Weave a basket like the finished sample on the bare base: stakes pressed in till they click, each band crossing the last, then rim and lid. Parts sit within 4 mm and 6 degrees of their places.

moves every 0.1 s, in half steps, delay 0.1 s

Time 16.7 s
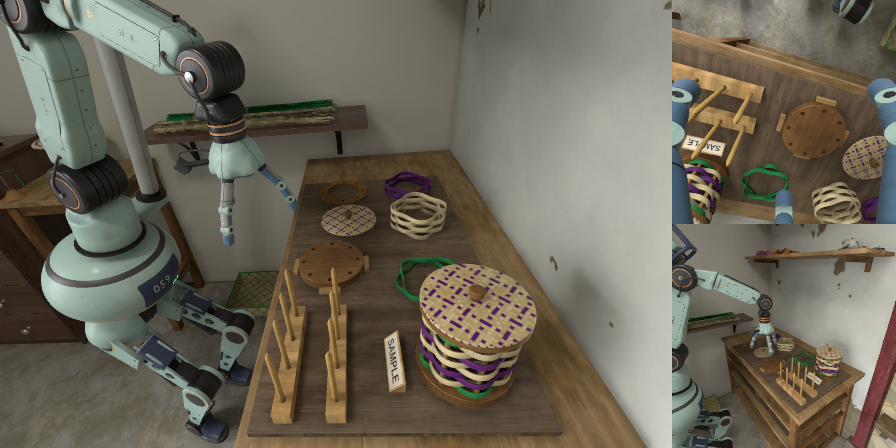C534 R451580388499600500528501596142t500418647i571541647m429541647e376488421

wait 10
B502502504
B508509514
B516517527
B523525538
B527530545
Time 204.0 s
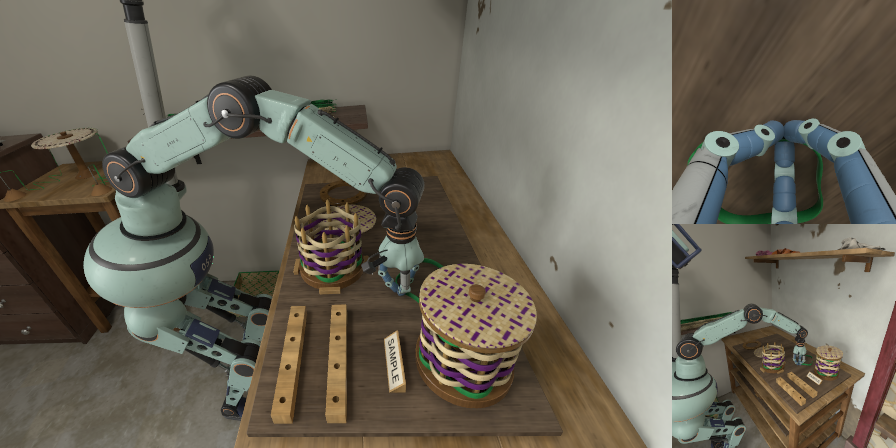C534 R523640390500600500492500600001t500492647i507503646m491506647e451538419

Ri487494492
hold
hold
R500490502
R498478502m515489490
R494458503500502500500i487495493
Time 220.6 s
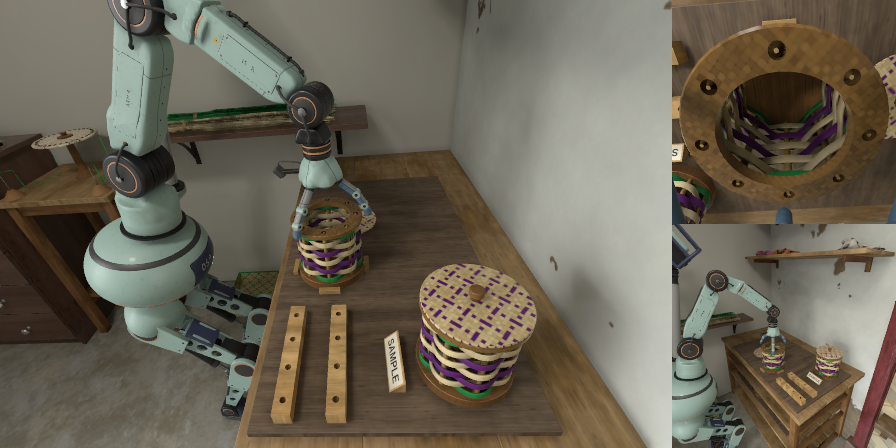C534 R484602416500600500560500580142t500402636i585549636m415549636e412493438

R508456529t500509507i491495507m508495507
R515472560t500511508i489494508m510494508
R522490585t500512508i489494508m511494508
R525498597t500511505i490494506m512493506
R525500599t500509503i491494503m511494503
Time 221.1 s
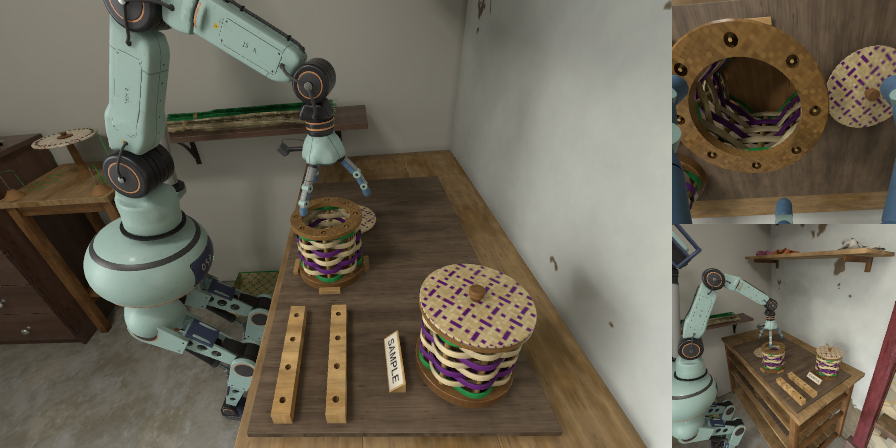C534 R488594431500600500560500580142t500414645i575543644m425543644e411492443

R525500597t500507502i491494502m509495502
R525502597t500504500i489493500m511494500
R526508595t500504500i489494500m510494500
R525524589t500507500i490495500m510494500
R520548572t500510500i490494500m510494500
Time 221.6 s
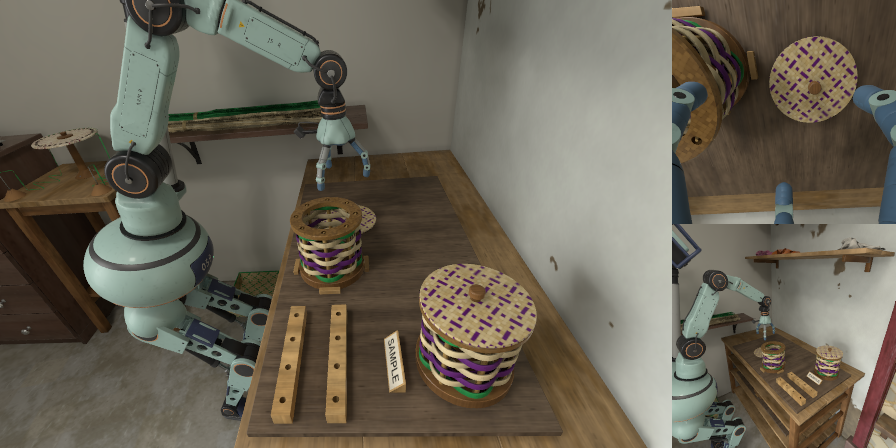C534 R495595458500600499560501580123t500425647i558533647m442533647e418495450

R514574552t500509500i490494500m510494500
R507588525t500508499i490494500m510494500
R503590507t500508500i490494500m510494500
R500578502t500509500i490494500m510494500
R500562500t500510500i490494500m510494500
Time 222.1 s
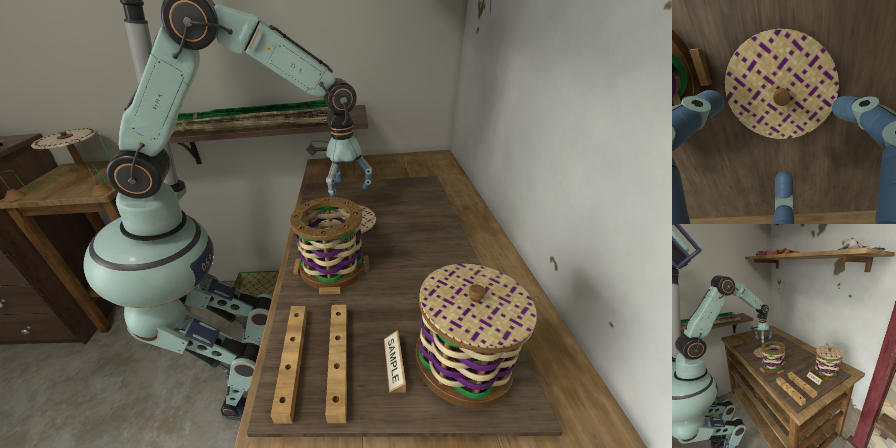C534 R497617467500600500560500580091t500439647i543525647m457525647e429504454

R500540498t500510500i489494500m510494500
R500522498t500509500i489494500m510494500
R500510500t500510500i489494500m511494500
R500502500t500512500i495497500m505497500
Rt500512500i495497500m505497500
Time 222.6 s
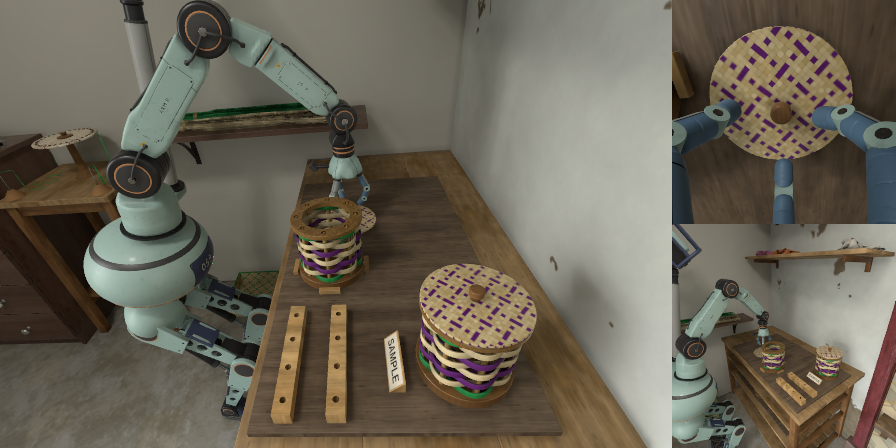C534 R497625467500600500560500580057t500455647i528516647m472516647e432506454

Rt500512500
R500502500t500502499i497499499m503499499
R500510498t500505498i492495497m508495497
R499522496t500505500i499500500m501500500
R497538496t500507499i495497498m505497498
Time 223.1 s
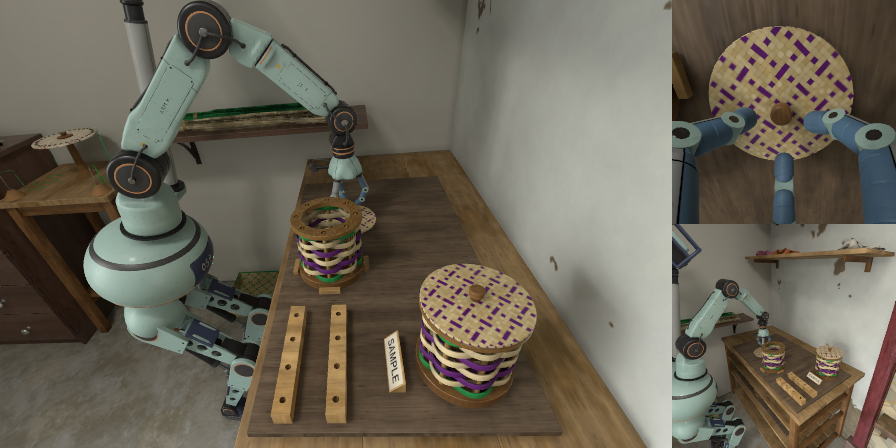C534 R497626467500600500560500580039t500467646i521512645m479512645e433507454

R497548496t500510497i489494495m511494495
R500538498t500501500i499500500m501500500
R500526498t500498502i507504503m494504503
R500512500i510506504m491505504
R500504500i506503502
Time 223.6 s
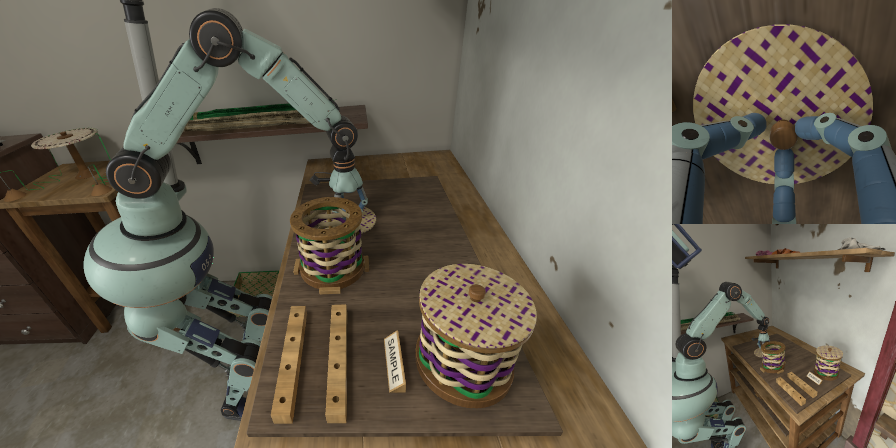C534 R497636466500600500559500580034t500472646i521512646m479512646e437511454

hold
Rt500506500i496497500m504497500
hold
Rt500506500i495497500m505497500
Rt500506500i495498500m505497500
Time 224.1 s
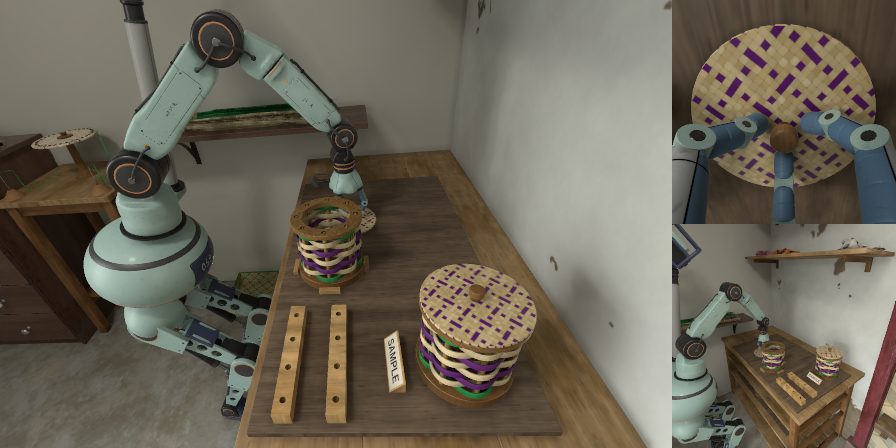C534 R497636466500600500559500580030t500478647i520512647m480511647e437511454

Rt500506500i495498500m505498500
Rt500506500i495497500m505497500
Rt500500499i495497500m505497500
Rt500504498i496497498m504497498
Rt500510496i489494494m511494494
Rt500516493i483491489m517491489
Rt500516492i481489488m519490488
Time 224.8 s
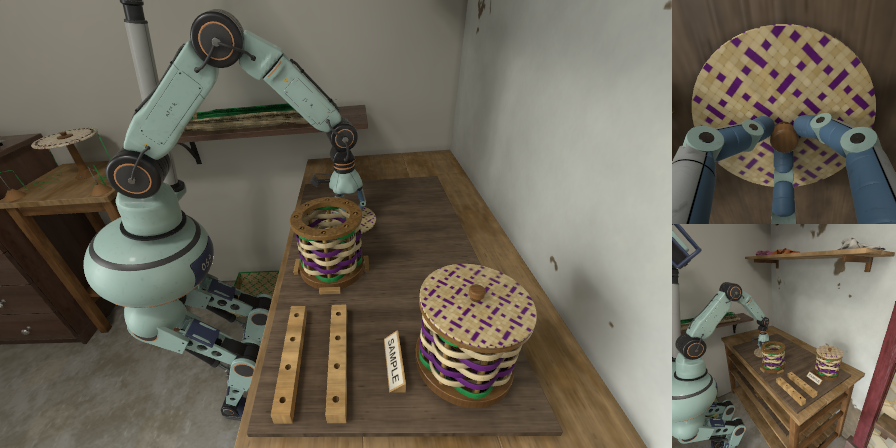C534 R497636466500600500559500580018t500484646i515509647m485509647e437511454

hold
Ri482489489
Rt500514493
Rm518489489
R500498500
R500488500
R500474500
R498450500
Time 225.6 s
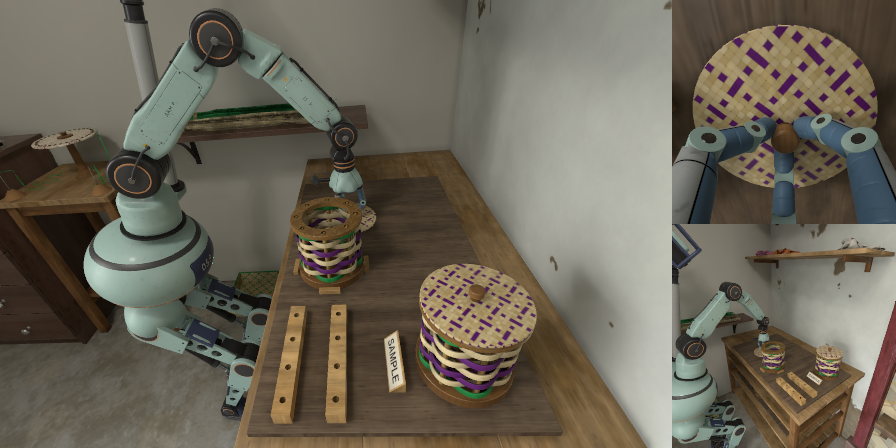C534 R497633466500600500560500580018t500484646i515509646m485508646e435509454

R498428500
R498410500
R500398500
R500394500
R497394493
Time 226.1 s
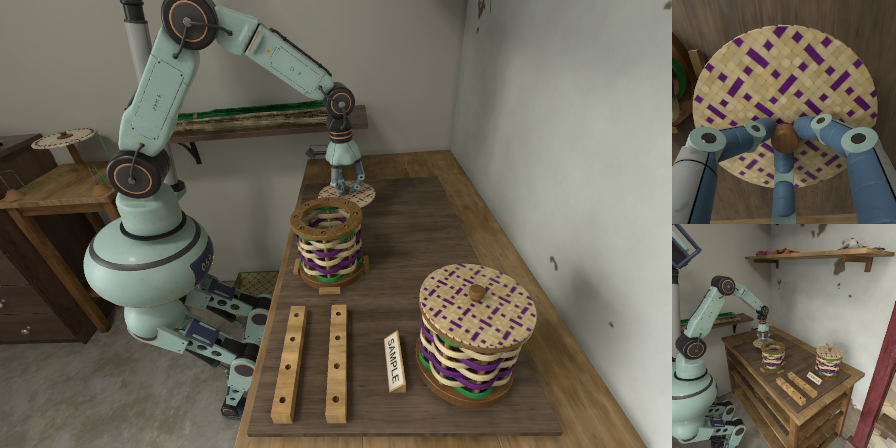C534 R497608466500600500560500580018t500484646i515509646m485508646e423499452

R493404473
R488418447
R481448420
R474476403
R474492397498500500500
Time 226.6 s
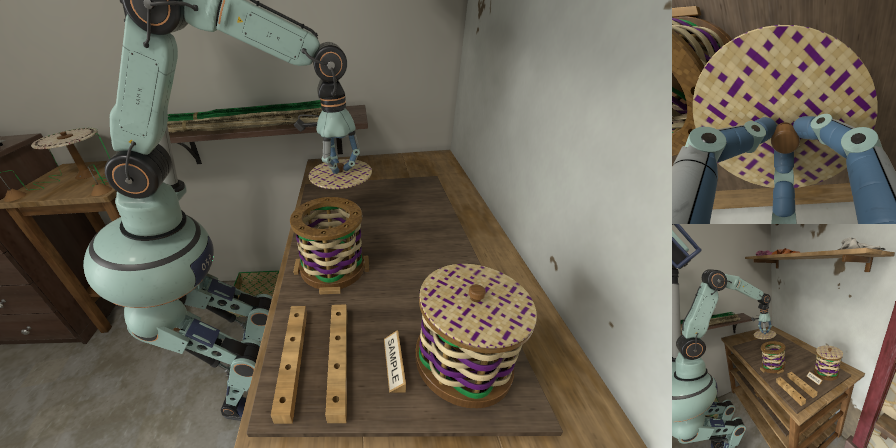C534 R492590450500600501560499580018t500484646i515509646m485508646e412492447

R474498395
R472502397
R473500399
R477500411
R482504428
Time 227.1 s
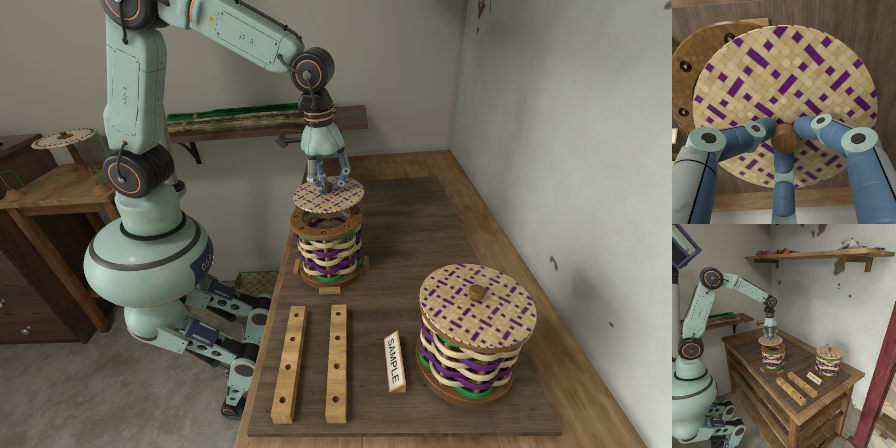C534 R485590422500600501560499580018t500484646i515509646m485508646e408490441

R490512457
R495516483
R499510496
hold
R500500500
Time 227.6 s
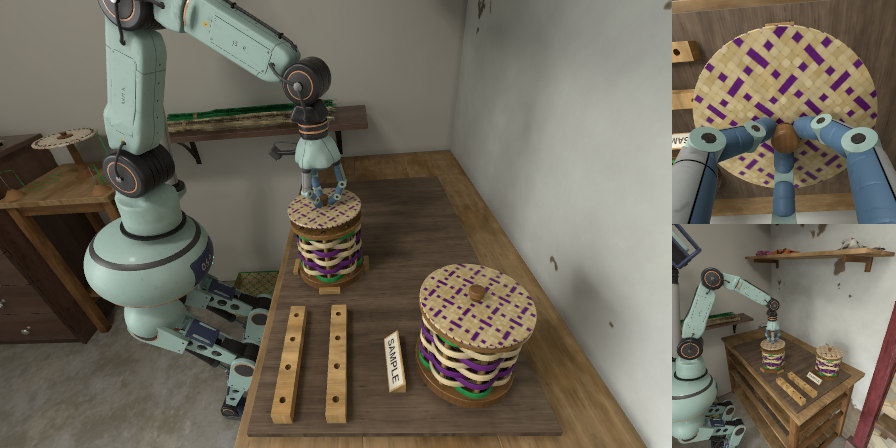C534 R484592416500600500560500580018t500484646i515509646m485508646e409491439

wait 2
R500504500
R500508500
R500508498
R500508498
R500510500
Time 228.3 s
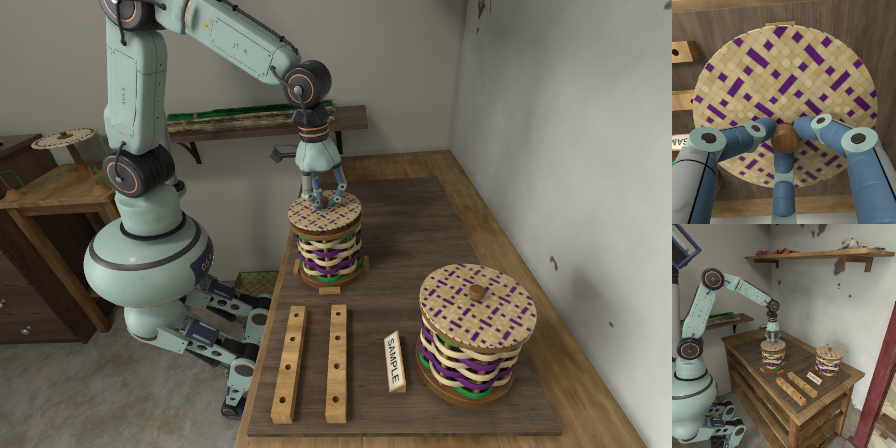C534 R484594416500600500560500580018t500484646i515509646m485508646e409491439

R502510500
R502510500i482488489m519490489
R500510500
R500512500
R500512500
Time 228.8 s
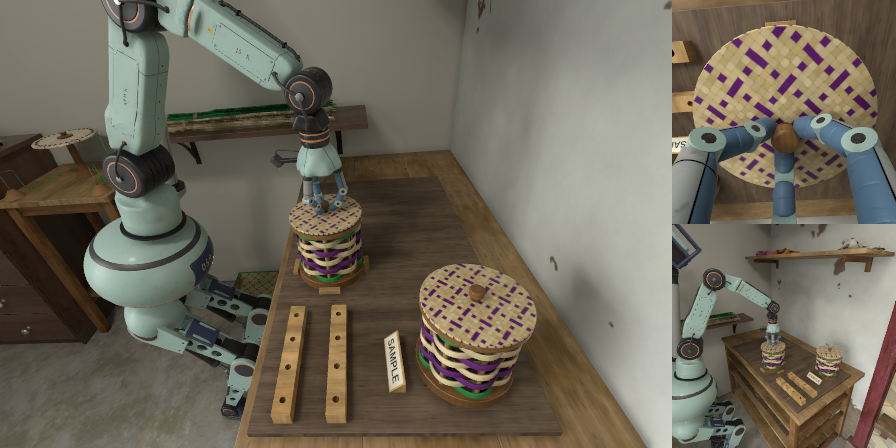C534 R484597416500600500560500580018t500484646i515509646m486509646e411492439

R500510500
R500500500
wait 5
Rt500507497i490494495m510495495
Rt500501500i499500500m501500500
Rt500498500i502501500m498501500
Rt500496500i503502500m497502500
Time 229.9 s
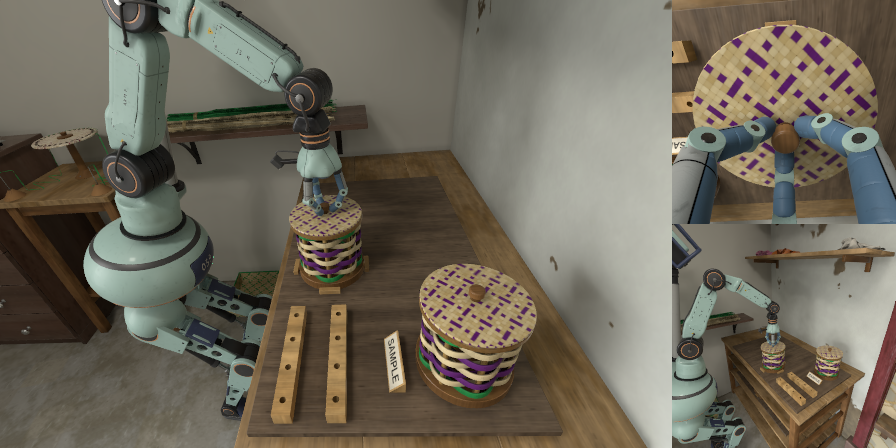C534 R484597416500600500560500580021t500483647i517510647m484510647e411492439

Rt500492500i507503500m493504500
Rt500492500i507503500m493504500
Ri504502500m496502500
Rt500498500i501501500
R500494500t500489500i508505500m491505500
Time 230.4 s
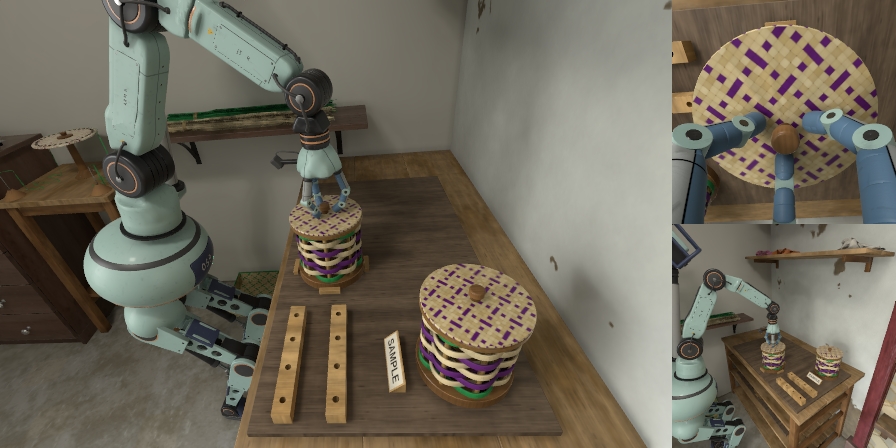C534 R484597416500600500560500580036t500474647i523513647m478513647e411492439

R500486500t500488500i510506500m489506500
R498472500m491505500
R498456500
R485442505
R461436511
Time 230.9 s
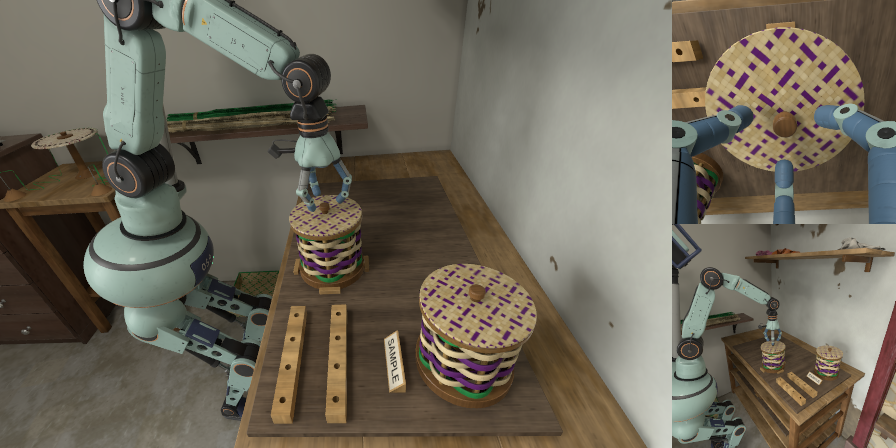C534 R482588416500600500560500580060t500462647i533519647m467519647e406490440

R442436517
R431440521
R432450519
R444460515
R459470512
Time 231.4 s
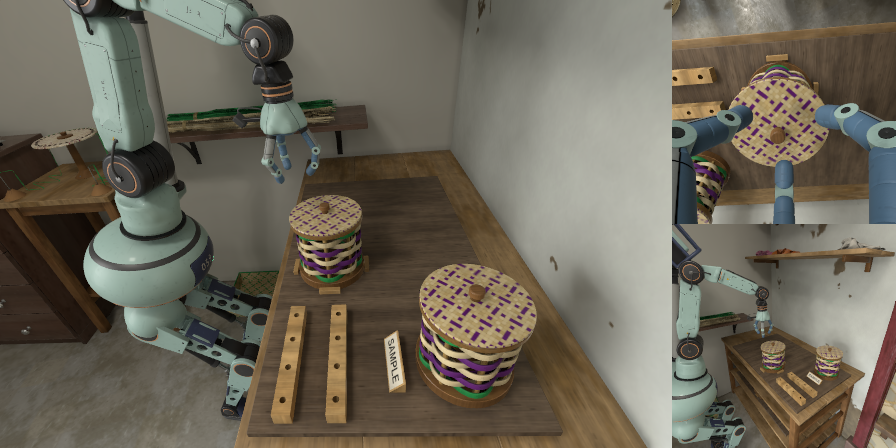C534 R466573421500600500560500580060t500462647i533519647m467519647e386483446

R475480509
R487490505
hold
R500500500
hold
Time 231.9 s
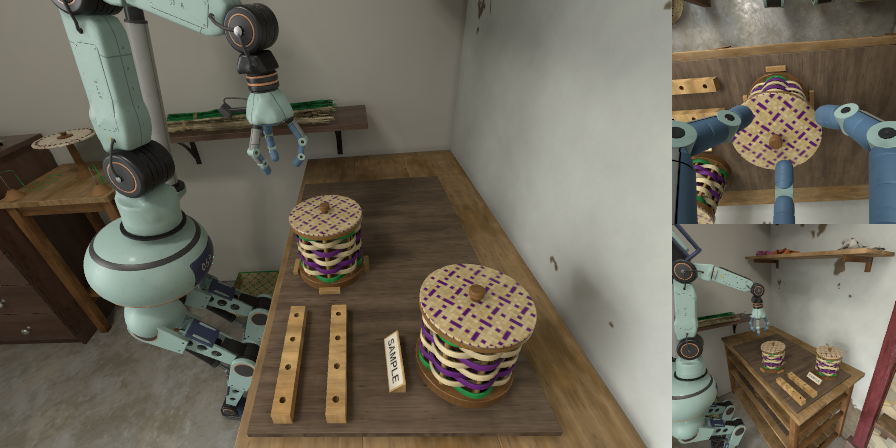C534 R462570422500600500560500580060t500462647i533519647m467519647e382483447

hold
hold
hold
hold
hold
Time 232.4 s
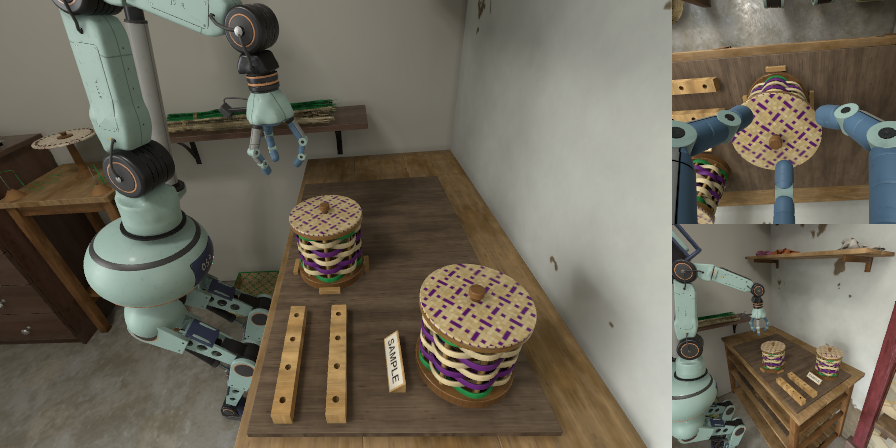C534 R462570422500600500560500580060t500462647i533519647m467519647e382483447

done
